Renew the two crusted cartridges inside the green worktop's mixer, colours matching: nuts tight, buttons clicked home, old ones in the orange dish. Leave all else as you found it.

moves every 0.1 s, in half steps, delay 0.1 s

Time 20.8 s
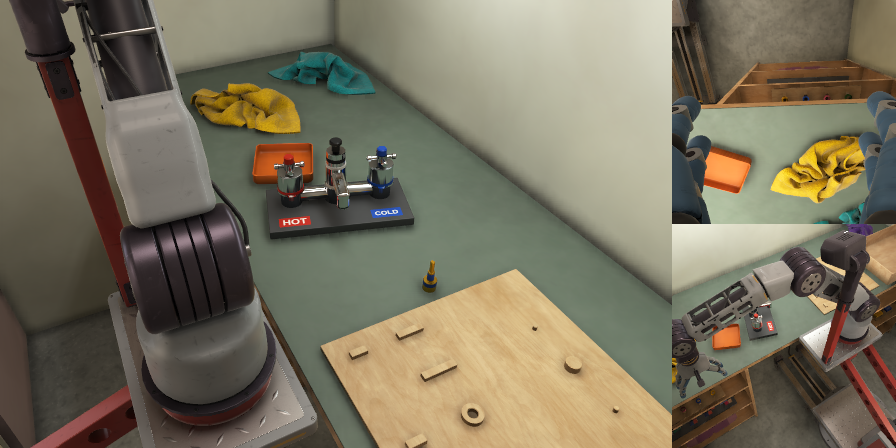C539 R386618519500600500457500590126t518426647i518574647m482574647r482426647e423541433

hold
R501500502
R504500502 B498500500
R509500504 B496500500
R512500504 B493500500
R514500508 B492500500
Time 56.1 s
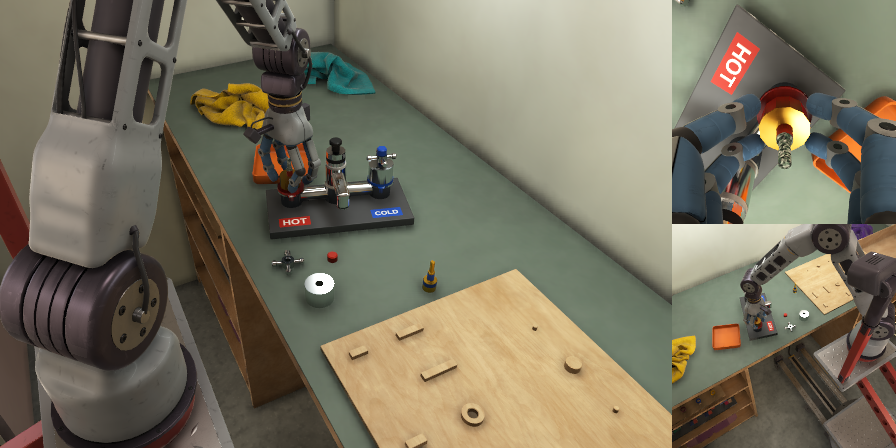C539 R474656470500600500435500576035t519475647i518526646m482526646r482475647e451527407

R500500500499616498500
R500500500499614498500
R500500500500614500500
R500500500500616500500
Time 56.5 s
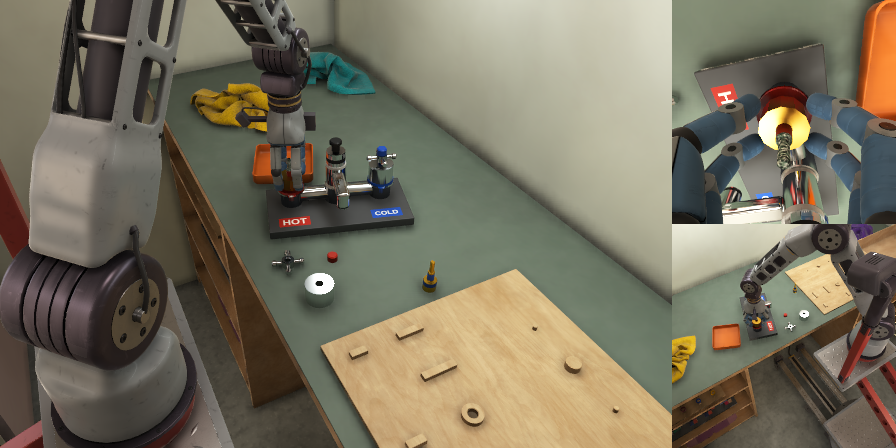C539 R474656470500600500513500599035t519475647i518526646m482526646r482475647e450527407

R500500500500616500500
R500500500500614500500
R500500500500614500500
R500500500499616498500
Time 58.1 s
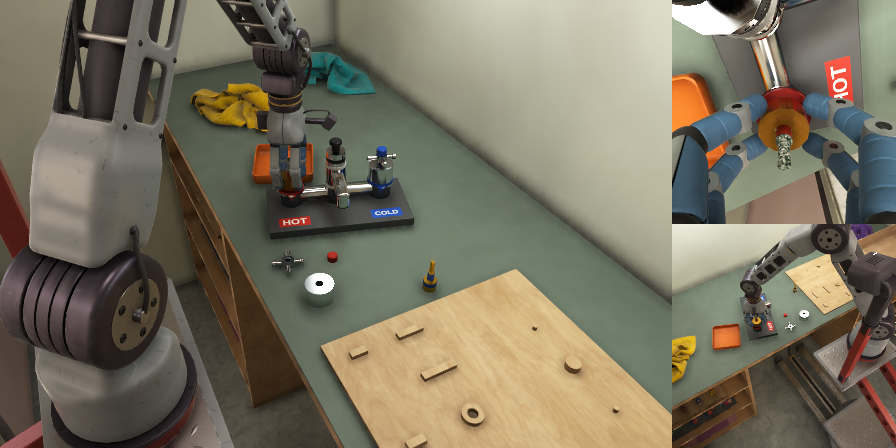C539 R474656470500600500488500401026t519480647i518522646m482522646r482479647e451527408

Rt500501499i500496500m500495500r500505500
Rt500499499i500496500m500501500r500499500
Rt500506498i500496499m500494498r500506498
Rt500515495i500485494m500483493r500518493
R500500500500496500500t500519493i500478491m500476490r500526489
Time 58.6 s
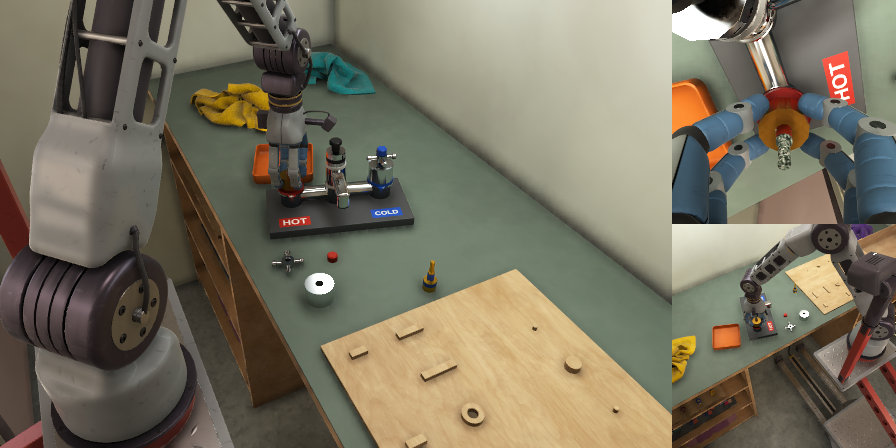C539 R474656470500600500486500401020t519482646i518519646m482520646r482481647e451527407

R499500498500474500500t499519492i500477490m500475489r500526488
R499498498500446500500t499520491i500475488m500473487r500527487
R499498498500416500500t499521490i500472487m500470486r500530485
R499498498500396500500t499522490i500471486m500470485r500531484
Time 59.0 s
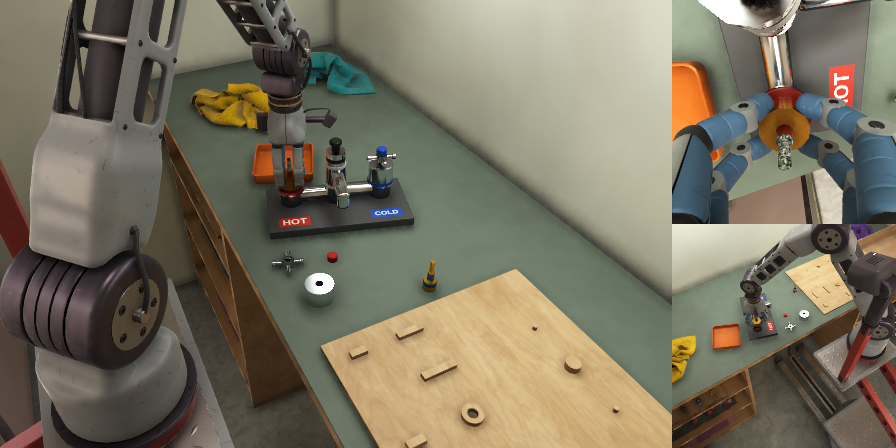C539 R474656471500600500512500401016t520485646i518517645m482518646r482483646e451527408

R499498498500386500500
R500498500501384502500i500472486
R502498499501384502500
R502498499500384500500
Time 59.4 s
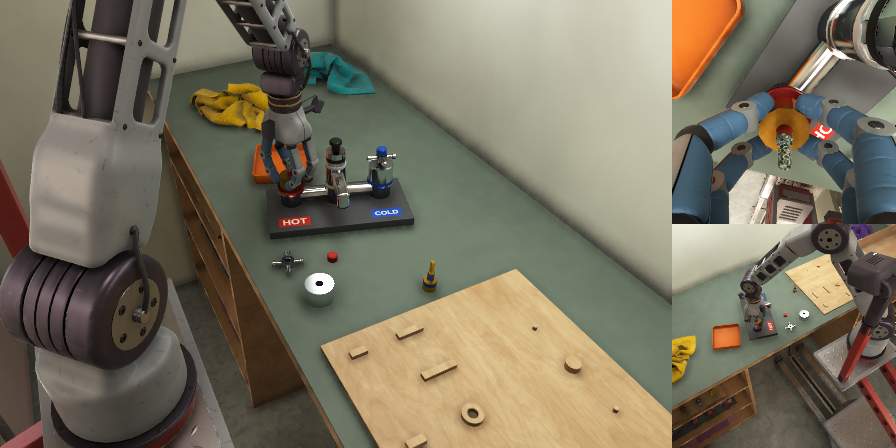C539 R474656470500600500586500449016t520485646i518517645m482517646r482483646e451527407

R500498500500384500500
R500500500500384500500
R502500499500384500500
R502498499500384500500
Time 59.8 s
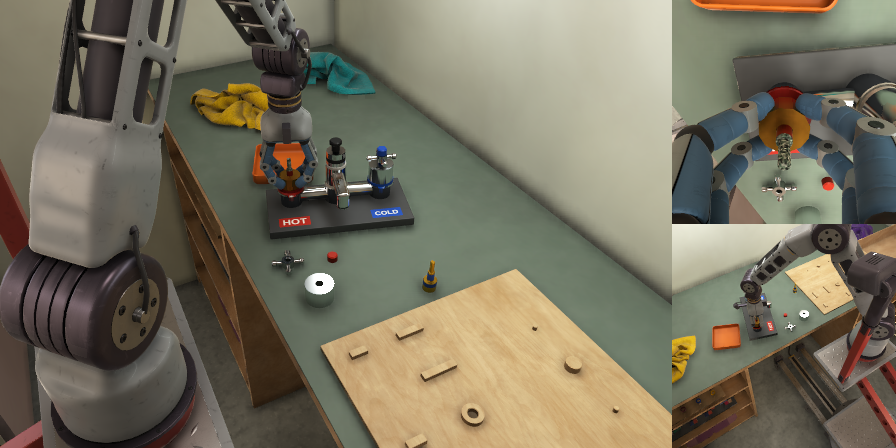C539 R474656470500600500598500520015t520485646i518517645m482517646r482483646e450527407

R502500499498386501500
R500500500500386500500
R500500500501384502500
R500500500501384502500
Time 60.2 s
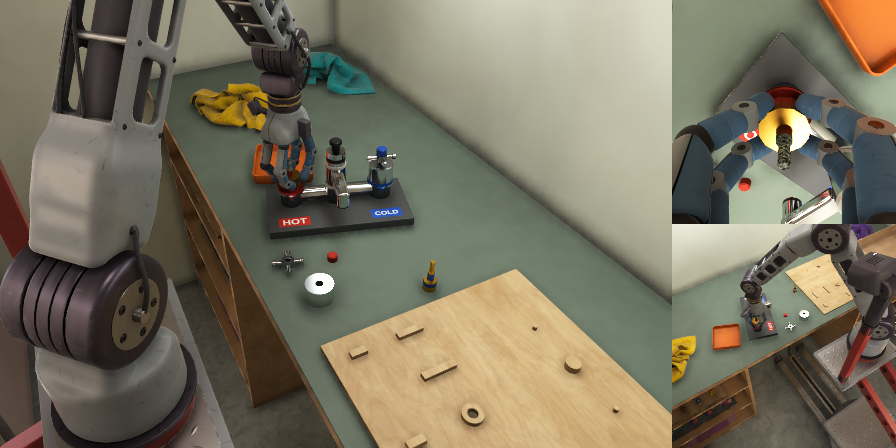C539 R474656470500600500551500586015t520485646i518517645m482517646r482483646e450527407

R502500499500384500500
R500500500500384500500
R500500500500386500500
R500500500500386500500
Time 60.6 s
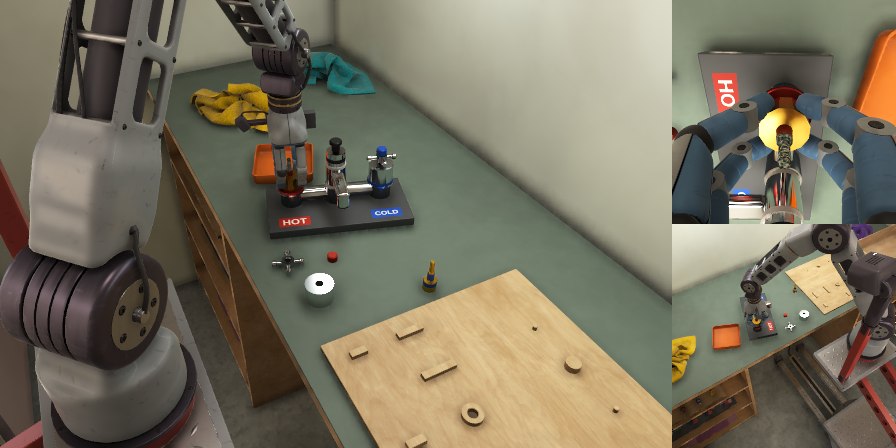C539 R474656470500600500470500596015t520485646i518517645m482517646r482483646e450527407

R500500500500384500500i501471485m501471485r501530484
R500500500498384501500
R500500500498384501500
R500500500500386500500i501471485m501471485r501530484
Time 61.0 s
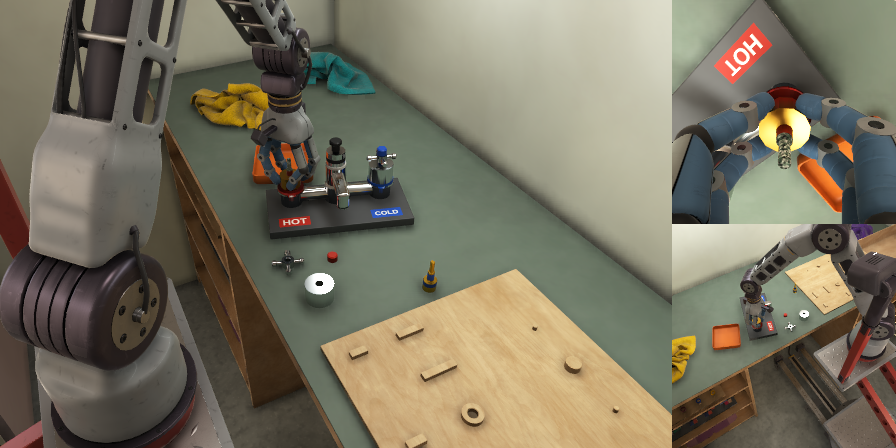C539 R474656470500600500409500542015t520485646i518517645m482517646r482483646e450527407

R500500500501386502500t498521489i501471485m501471485r501530484
R500500500501384502500i501471485m501471485r501530484
R500500500500384500500i501471485m501471485r501530484
R499500498500388500500t498516493i501477490m501477490r501523489
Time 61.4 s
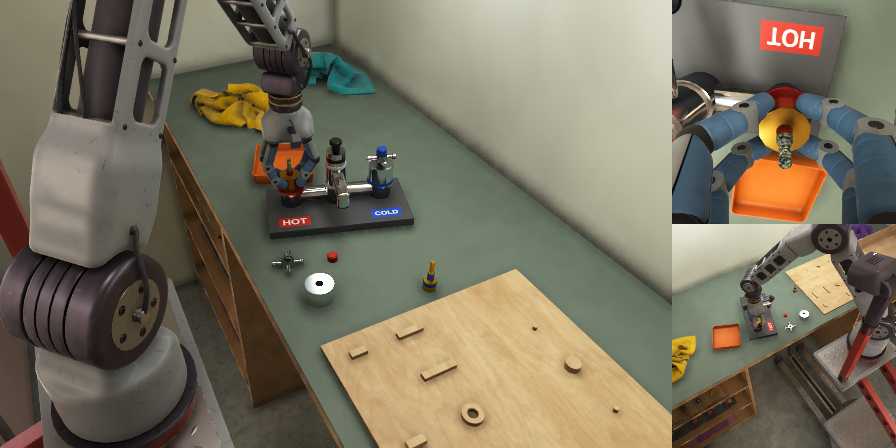C539 R474656470500600500408500461015t520486646i518517645m482517646r482484646e451527407

R499500498500404500500t499505498i500492497m500492497r500508497
R500500500500426500500t500499500i500501500m500500501r500501500
R500500500500458500500m500501500r500501500
Rr500500499
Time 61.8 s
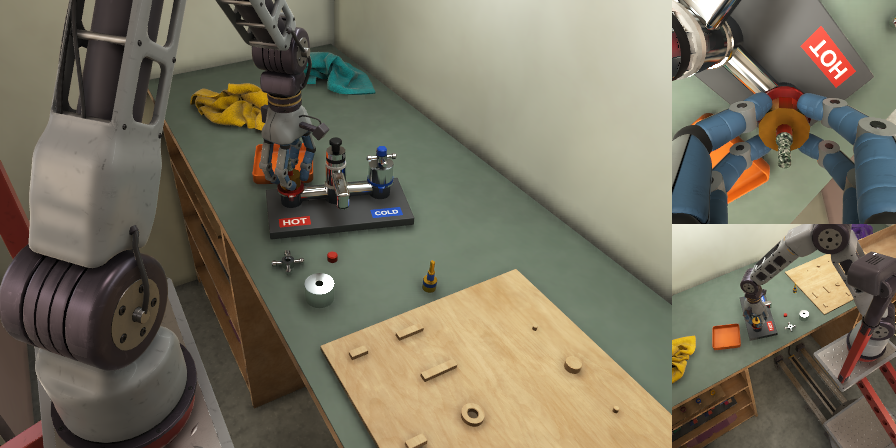C539 R474656470500600500448500415019t520483646i518519646m482519646r482482646e450527407

Rt500500499i500500499m500500499
R500500500500504500500t500498500i500502500m500502500r500498500
R500498500500526500500t499492500i500507500m500507500r500494500
R500498500500554500500t498490500i500509500m500509500r500492500
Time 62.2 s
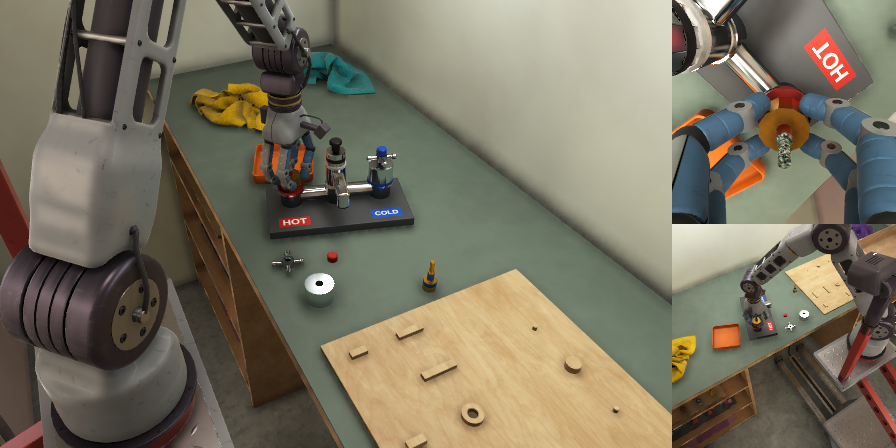C539 R474656470500600500448500415023t520482646i518521646m482520646r482480646e450527407

R500500500500584500500i500506501m500506500r500494500
R500500500500604500500t499498501i500501501m500501501r500498501
R500500500500614500500
R500500500499614498500t500502500i500498500
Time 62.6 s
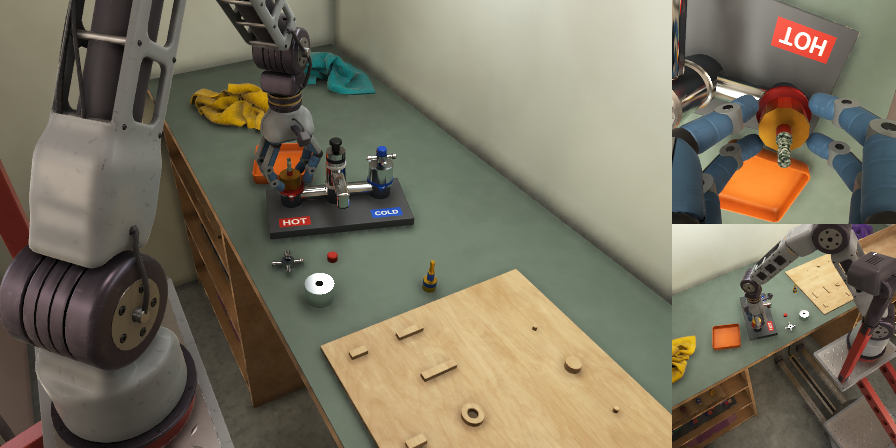C539 R474655470500600500407500462038t518473647i518527647m482527647r482473646e450527407

R500500500499614498500m500499500r500501500
R500500500500616500500
R500500500500616500500
R500500500500614500500
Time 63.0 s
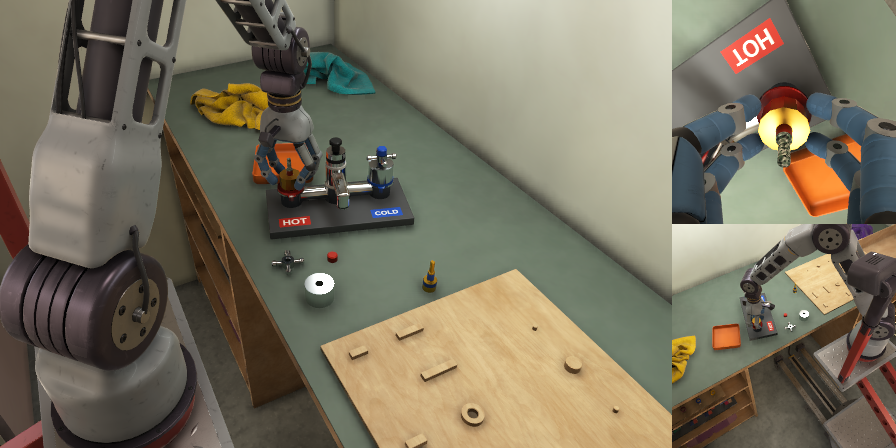C539 R474655470500600500410500544035t518475646i518526646m482526647r482474647e450527407

R500500500500614500500
R500500500500616500500
R500500500500616500500
R500500500499614498500
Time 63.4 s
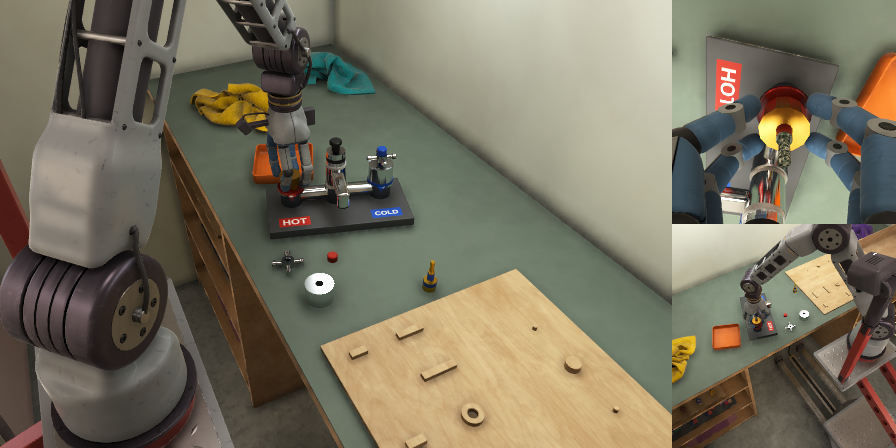C539 R474655470500600500472500596035t518475646i518526646m482526647r482474647e450527407

R500500500499614498500
R500500500500616500500
R500500500500616500500
R500500500500614500500
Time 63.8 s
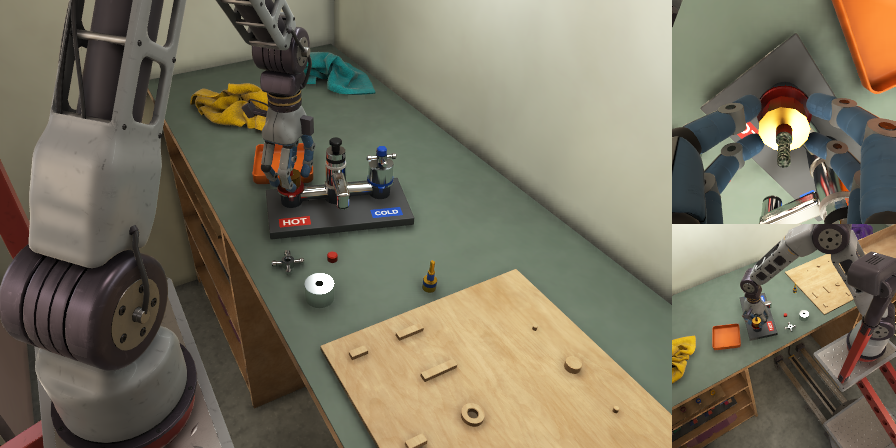C539 R474655470500600500561500579035t518475646i518526646m482526647r482474647e450527407

R500500500500614500500
R502500499499616498500
R500500500499616498500
R498500501500614500500
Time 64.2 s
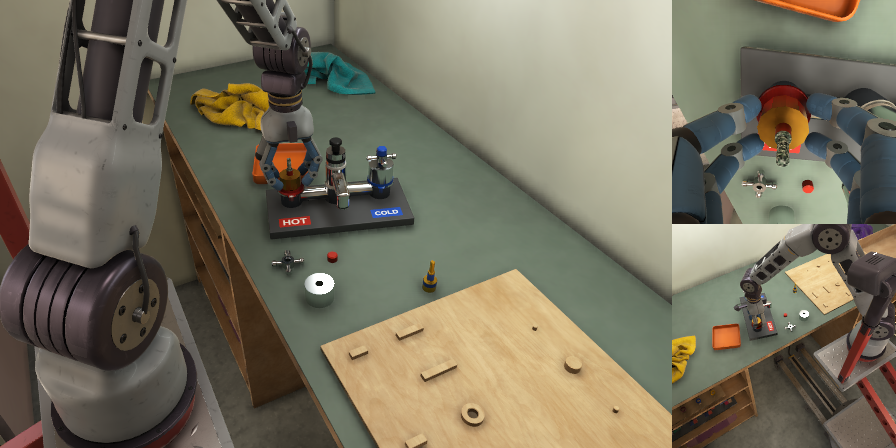C539 R474655470500600500598500519035t518475646i518526646m482526647r482474647e451527407

R500500500500614500500
R500500500499616498500
R500500500499616498500
R500500500499614498500
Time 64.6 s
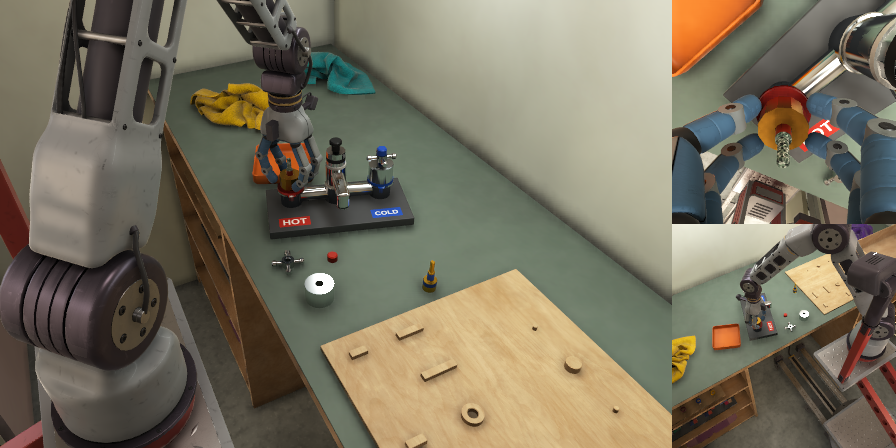C539 R474655470500600500580500440035t518475646i518526646m482526647r482474647e451527407

R500500500500614500500
R500500500502612499500t500501500i500499500m500498500r500502500
R500500500499596498500t500504500i500495500m500494500r500505500
R500500500499574498500r500505500
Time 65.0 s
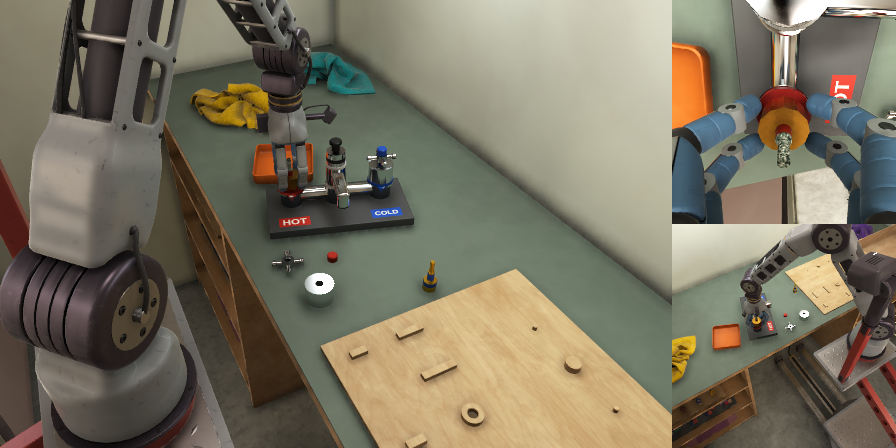C539 R474655470500600500511500401034t518475646i518525646m482525647r482475647e451527407

R500500500500542500500t500504500i500495500m500494500r500505500
Rt500504500i500495500m500494500r500505500
Rt500504500i500495500m500494500r500506500
Rt500499500i500495500m500499499r500500499
